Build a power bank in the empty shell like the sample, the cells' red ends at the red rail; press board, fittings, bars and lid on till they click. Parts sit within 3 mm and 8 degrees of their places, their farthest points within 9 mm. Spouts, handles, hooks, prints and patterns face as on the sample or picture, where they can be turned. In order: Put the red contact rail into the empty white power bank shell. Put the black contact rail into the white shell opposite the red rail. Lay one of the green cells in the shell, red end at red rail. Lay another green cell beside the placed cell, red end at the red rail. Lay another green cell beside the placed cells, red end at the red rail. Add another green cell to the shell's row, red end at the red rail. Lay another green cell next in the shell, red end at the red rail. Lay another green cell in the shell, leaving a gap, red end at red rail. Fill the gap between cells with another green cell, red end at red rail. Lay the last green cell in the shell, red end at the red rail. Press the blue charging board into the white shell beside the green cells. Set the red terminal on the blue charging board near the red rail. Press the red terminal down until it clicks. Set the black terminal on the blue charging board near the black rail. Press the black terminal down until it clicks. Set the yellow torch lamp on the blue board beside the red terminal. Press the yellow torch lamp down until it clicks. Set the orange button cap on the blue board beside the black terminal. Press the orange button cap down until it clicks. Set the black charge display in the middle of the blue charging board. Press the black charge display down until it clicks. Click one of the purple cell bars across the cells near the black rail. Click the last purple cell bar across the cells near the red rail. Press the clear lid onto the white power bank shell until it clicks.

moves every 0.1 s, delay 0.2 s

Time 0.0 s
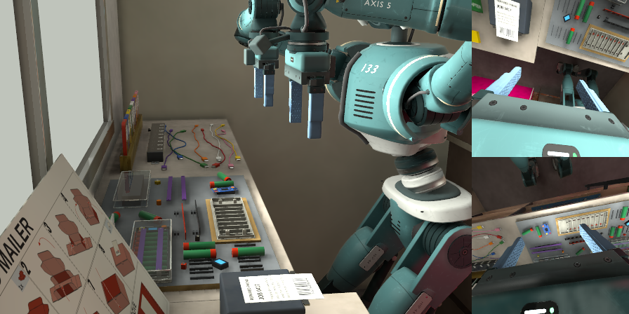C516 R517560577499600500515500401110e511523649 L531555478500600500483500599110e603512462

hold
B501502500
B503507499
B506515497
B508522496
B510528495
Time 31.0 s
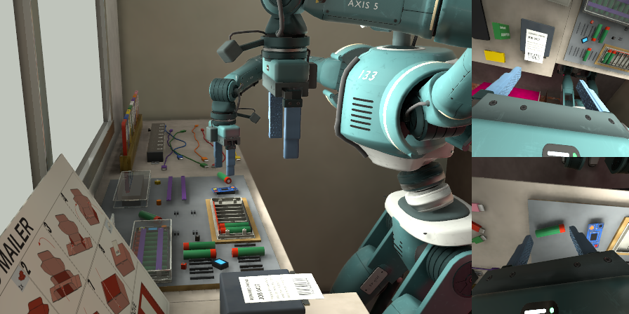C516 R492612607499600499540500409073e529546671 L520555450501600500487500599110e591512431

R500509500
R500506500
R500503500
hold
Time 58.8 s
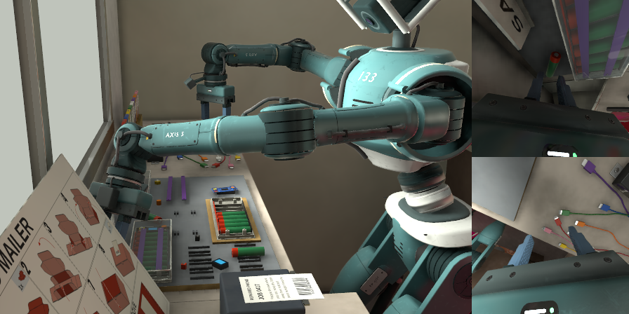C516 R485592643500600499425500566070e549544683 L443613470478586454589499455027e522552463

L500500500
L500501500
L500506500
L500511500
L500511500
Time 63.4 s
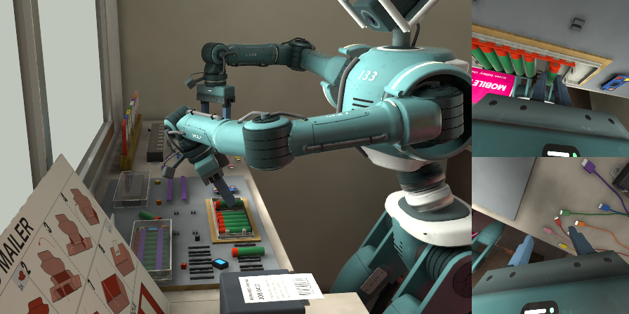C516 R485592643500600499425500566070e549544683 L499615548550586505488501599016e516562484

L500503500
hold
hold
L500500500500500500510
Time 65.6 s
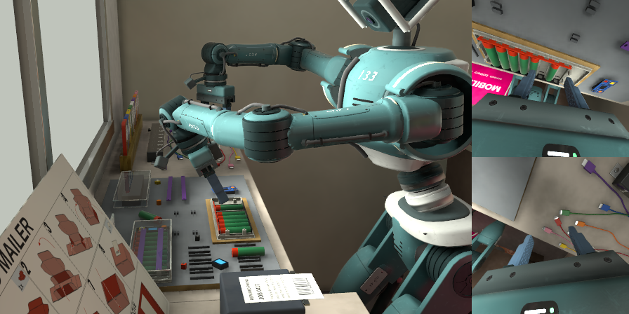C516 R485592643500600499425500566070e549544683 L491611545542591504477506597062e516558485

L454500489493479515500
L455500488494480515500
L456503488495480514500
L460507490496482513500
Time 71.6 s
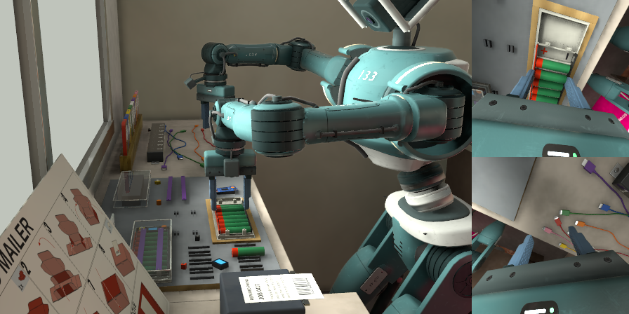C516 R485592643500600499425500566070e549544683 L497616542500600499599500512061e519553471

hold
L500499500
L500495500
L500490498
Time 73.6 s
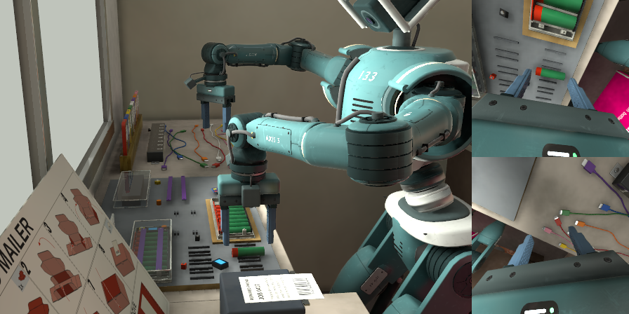C516 R485592643500600499425500566070e549544683 L507614492501600499599500512072e551552432

L500500500
L500504500
L500509500
L500509500
L500506500
L500503500
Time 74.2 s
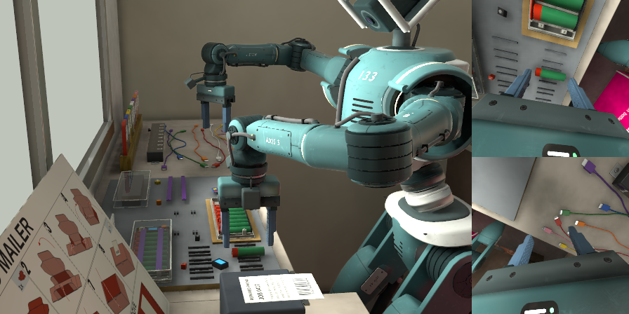C516 R485592643500600499425500566070e549544683 L507616492500600499599500512072e551552432

hold
hold
hold
L500500500500500500460
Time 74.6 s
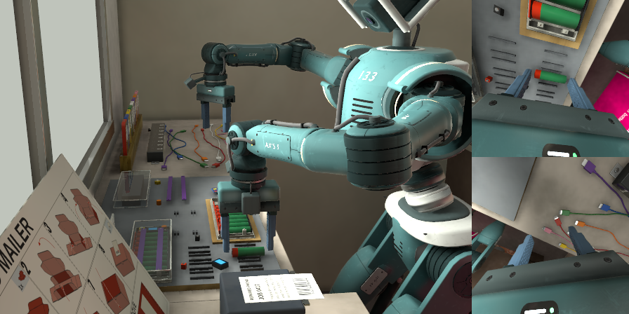C516 R485592643500600499425500566070e549544683 L507618492501600499599500512072e550553432

L500500500500500500460
L500500500500500500460
L500500500500500500460
L500500500500500500490
L500500500500500500490
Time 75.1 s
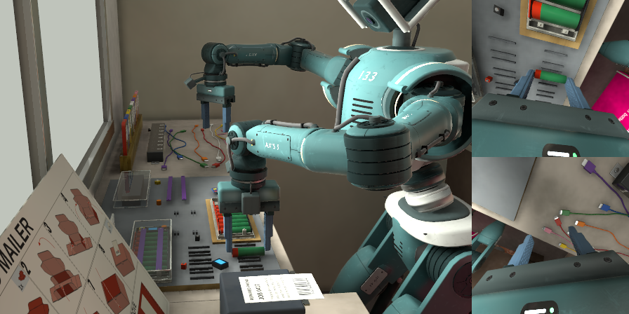C516 R485592643500600499425500566070e549544683 L507618492501600499599500512062e550553432

L500494500500500500490
L500485500
L499478506
L498476516
L495480528e478488516
L493490540e468492526
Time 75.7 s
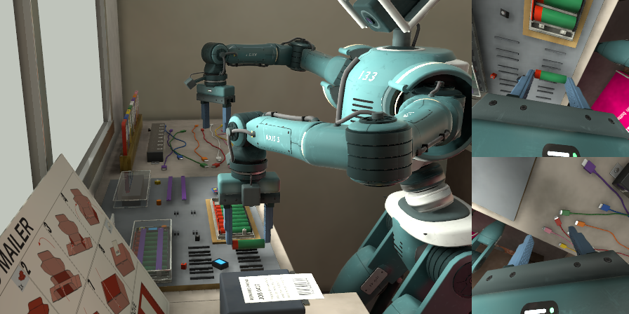C516 R485592643500600499425500566070e549544683 L507612493500600499599500512061e550551432

L492498548e463496534
L492501551e464499537
L492500550e467499540
L492499550e471499539
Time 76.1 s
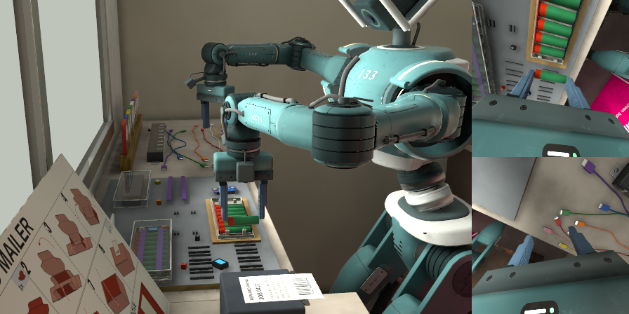C516 R485592643500600499425500566070e549543683 L504607508501600498599500512061e538548442

L492500550e473501543
L491500550e476501545
L491502549e480500545
L492505546
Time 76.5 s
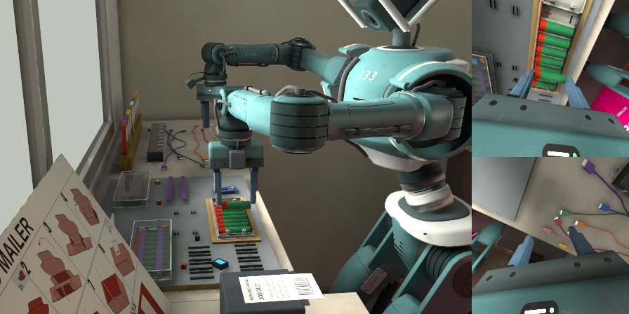C516 R485592643499600499425500566070e549543683 L500607530501600498599500512061e524548459

L494507538
L496508527
L497506515
L499503505
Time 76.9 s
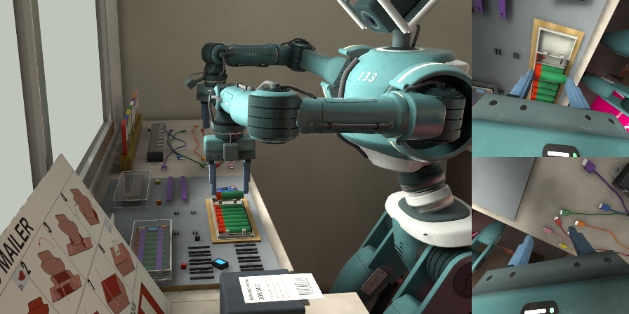C516 R485592643500600499425500566070e549544683 L497609549501600498599500512061e517549477

hold
hold
L500500500
L500502500
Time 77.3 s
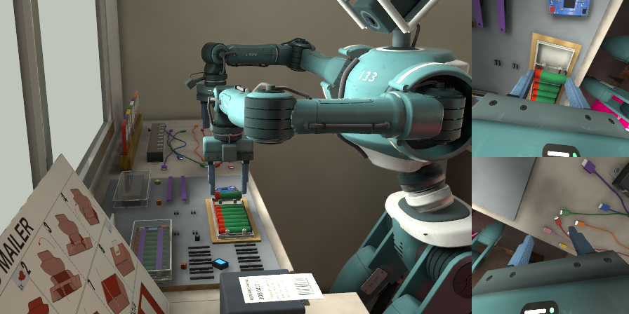C516 R485592643500600499425500566070e549544683 L496611553500600499599500512061e516550481

L500505500
L500507500
L500508500
L500508500
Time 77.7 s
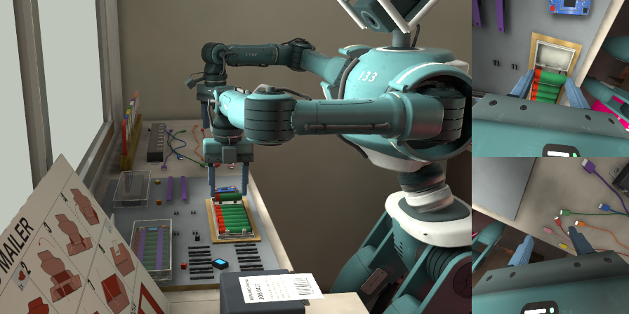C516 R485592643500600499425500566070e549544683 L496612553500600499599500512061e516550481

L500507500
L500506500
hold
L500502500
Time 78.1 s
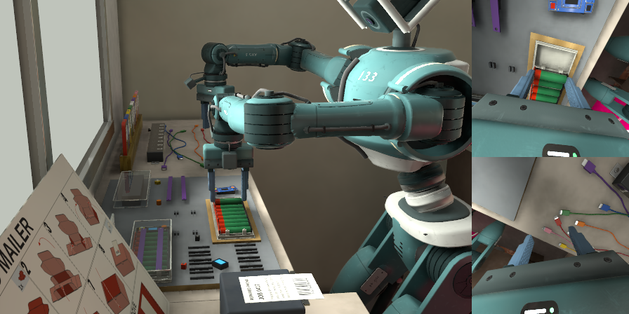C516 R485592643500600499425500566070e549544683 L496615553500600499599500512061e516552481

hold
L500500500
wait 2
L500500500500500500510
L500500500500500500508
hold
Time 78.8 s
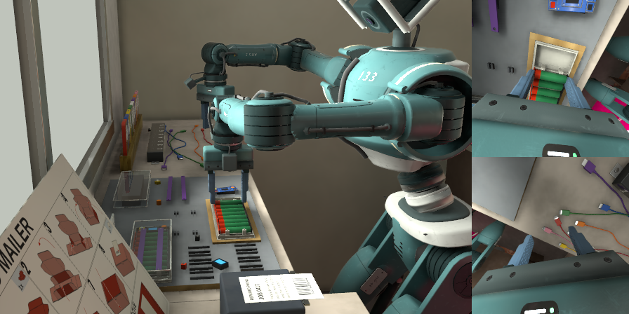C516 R485592643500600499425500566070e549544683 L496616553500600499599500512061e516553481

hold
L500498500
L500493500
L500492500
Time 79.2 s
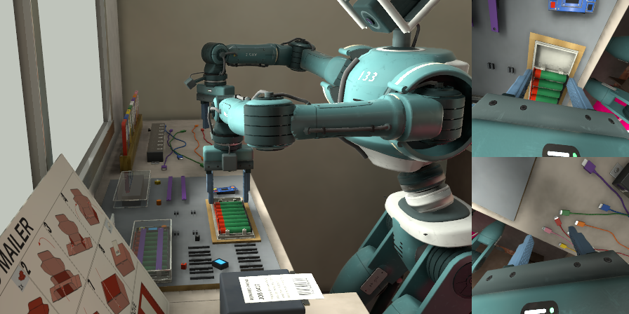C516 R485592643500600499425500566070e549544683 L496616553500600499599500512069e516553481

hold
hold
hold
L500498500500500500460
L500496501500502500460
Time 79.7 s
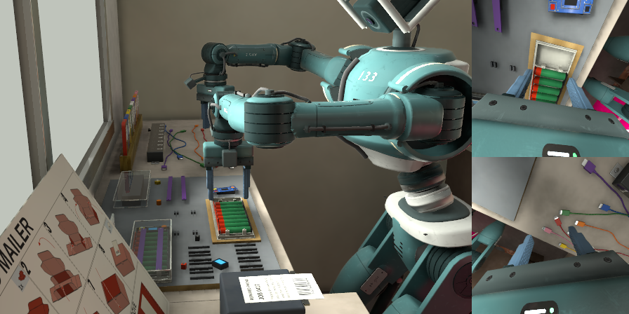C516 R485592643500600499425500566070e549544683 L496614553500600499599500512069e516552481

L499495507500510500460
L499495515500521500460
L498497525500535500463e496498525
L498499532500546500500e496499533
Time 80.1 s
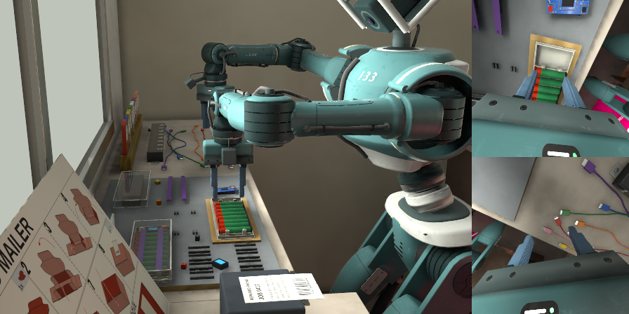C516 R485592643500600499425500566070e549544683 L496613553500600499600500509050e516551482

L498500535500551500500e497501535
L498501535500551500500e500502536
L497503534500549500500e501503534
L498507531500545500500e502504531
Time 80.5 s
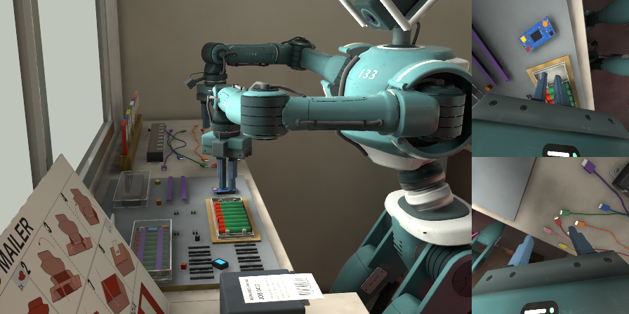C516 R485592643500600499425500566070e549543683 L495612566500600498585499448009e514551494

L499508523501534500500
L499508514501522500500
L499505506500511501500
hold
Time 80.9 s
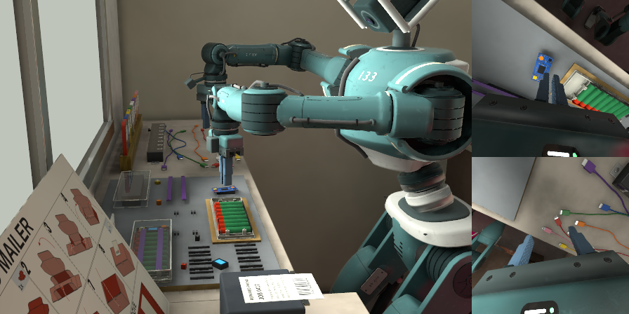C516 R485592643500600499425500566070e549544683 L494614579501600498538498408007e515553507

hold
hold
L500504500
L500509500
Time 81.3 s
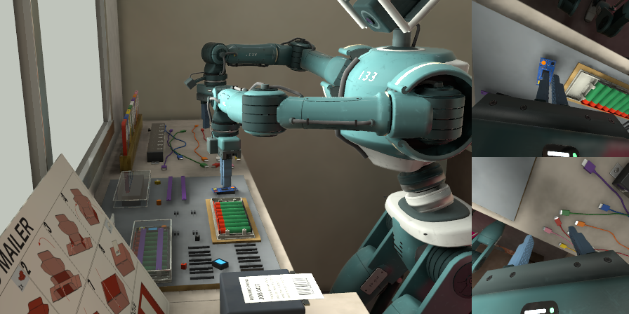C516 R485592643499600499425500566070e549544683 L494615580500600498529498404007e515554509

L500510500
L500506500
L500503500
hold
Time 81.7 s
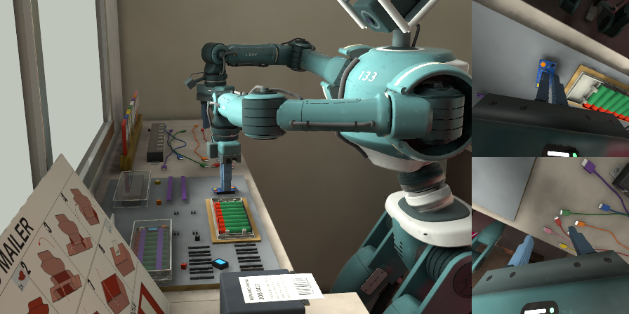C516 R485592643500600499425500566070e549544683 L494618580500600498529498404007e515555509

hold
L500501500500500500493
hold
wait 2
L500497500
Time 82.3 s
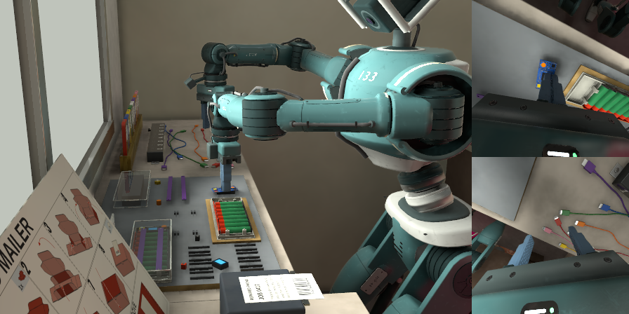C516 R485592643500600499425500566070e549544683 L494618580500600499529499404002e515555509

L500490500
L500483493500501500500
L501481481500504500500
L502487467500507499500
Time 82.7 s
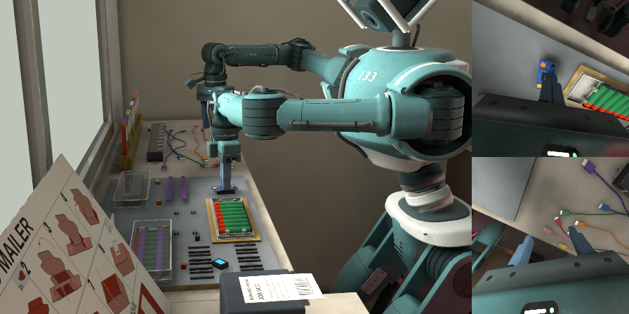C516 R485592643500600499425500566070e549544683 L494617580500600498529499404000e515555509

L502497456500511499500e498496455
L502505457500511500500e501498456
L502507468500508500500
L502505483
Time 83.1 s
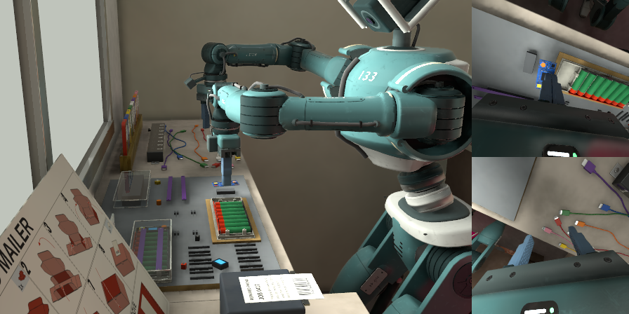C516 R485592643500600499425500566070e549543683 L494611571500600499522499403000e514552496

L501502494
L500501499500501500500
hold
hold
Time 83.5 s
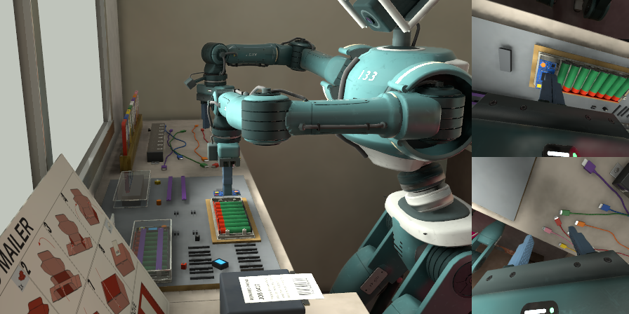C516 R485592643500600499425500566070e549544683 L495614559500600499513499401000e515552487

L500505500
L500510500
L500513500
L500512500
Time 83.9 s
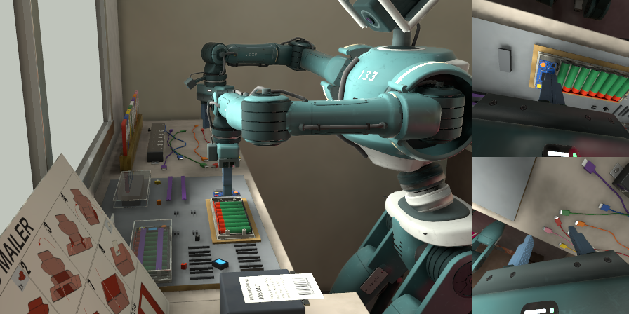C516 R485592643500600499425500566070e549544683 L495614559500600499512499401000e515552487

L500510500
L500507500
L500508500
L500512500
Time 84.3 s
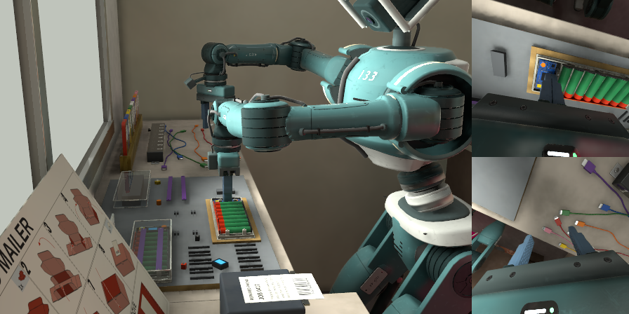C516 R485592643500600499425500566070e549544683 L495619559500600499512499401000e515555487

L500516500
L500519500
L500520500
L500518500
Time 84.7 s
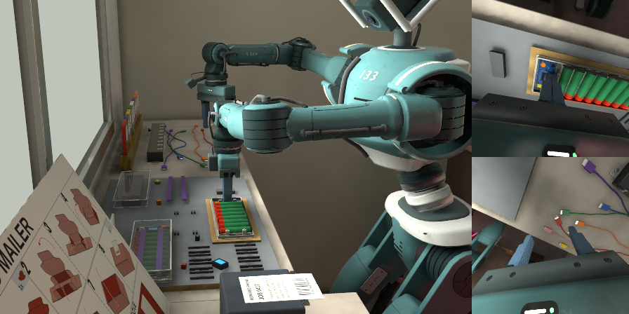C516 R486592643499600499425500566070e549543683 L495620559499600499512499401000e515556487

L500510500
L500503500
L500501500
hold
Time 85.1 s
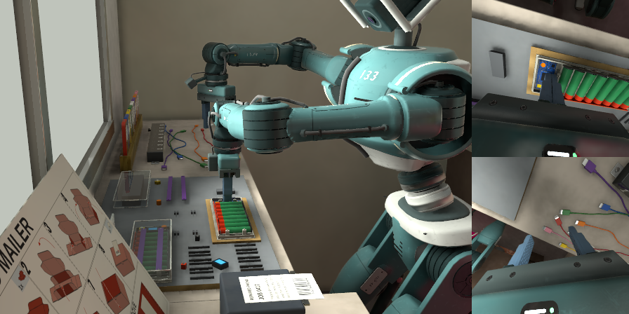C516 R486592643499600499425500566070e549544683 L495620559499600499512499401000e515556487

hold
hold
L500501500500500500510
L500501500500500500507
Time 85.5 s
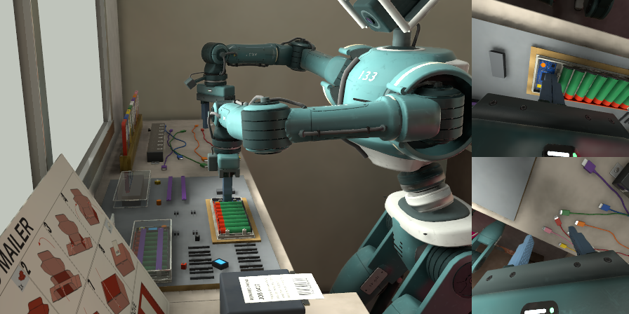C516 R485592643500600499425500566070e549544683 L495620559500600499512499401000e515556487

L500501500
hold
L500499499
L500490499
